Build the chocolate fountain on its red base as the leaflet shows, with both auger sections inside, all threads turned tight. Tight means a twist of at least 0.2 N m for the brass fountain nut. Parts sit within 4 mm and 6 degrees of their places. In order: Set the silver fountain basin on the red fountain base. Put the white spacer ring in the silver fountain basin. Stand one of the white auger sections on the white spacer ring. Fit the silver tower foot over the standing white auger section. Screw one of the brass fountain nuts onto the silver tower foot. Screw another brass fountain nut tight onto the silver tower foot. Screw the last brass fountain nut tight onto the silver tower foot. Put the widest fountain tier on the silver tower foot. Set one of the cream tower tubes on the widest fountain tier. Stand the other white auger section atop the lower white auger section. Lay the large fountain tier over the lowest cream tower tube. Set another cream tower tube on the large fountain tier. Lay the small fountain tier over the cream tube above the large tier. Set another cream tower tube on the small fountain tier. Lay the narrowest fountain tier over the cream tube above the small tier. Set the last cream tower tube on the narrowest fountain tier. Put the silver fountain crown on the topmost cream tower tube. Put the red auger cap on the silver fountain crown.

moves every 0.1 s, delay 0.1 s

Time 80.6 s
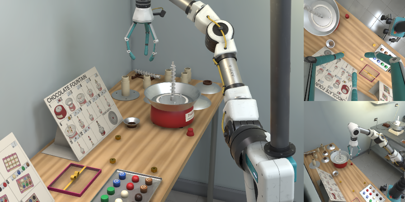C525 R499665711500600500478500402067t500460700i535520700m465520699e570632671

B498487499
B497480498
B496474498
B495469498
B494465497
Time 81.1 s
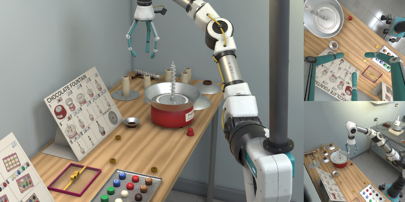C525 R500665720500600500477500403067t500460700i535520700m465520699e570632679

B493460497
B493456497
B492452496
B491448496
B491444496
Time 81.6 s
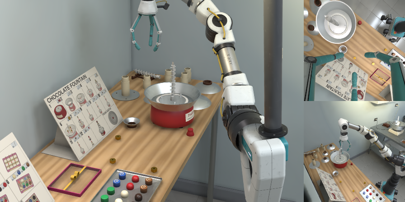C525 R503665745500600500476500403067t500460700i535520700m465520699e573632702

B491441496
B490439495
B489437495
B489435495
B489434495
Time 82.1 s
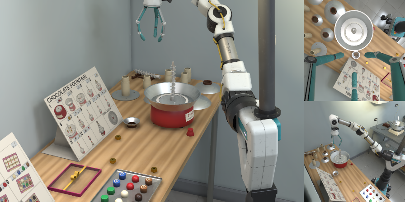C525 R509665783500600500474500403067t500460700i535520700m465520699e578632741

B489434495
B489434495
B490434495
B490435495
B490437495
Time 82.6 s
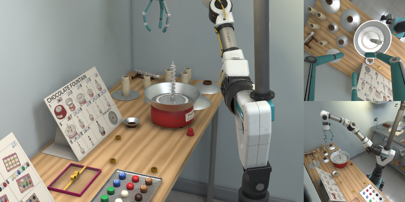C525 R514665820500600500473500404067t500460700i535520700m465520699e583632776

B490439495
B490442495
B491445496
B491448496
B492452496
